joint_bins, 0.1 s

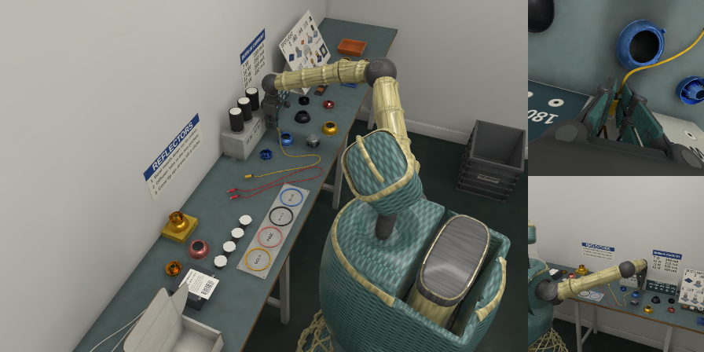R joints 126 50 33 82 -63 -67 3, 817 -523 61, 2 0 -100, -21 98 0, 11. Torso joints 524. Base. Camera -127 685 1322, 44 -53 -72, -79 -61 -5

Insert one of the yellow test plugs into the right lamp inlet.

127 127 128 127 129 128 127 0 128 128 128 128
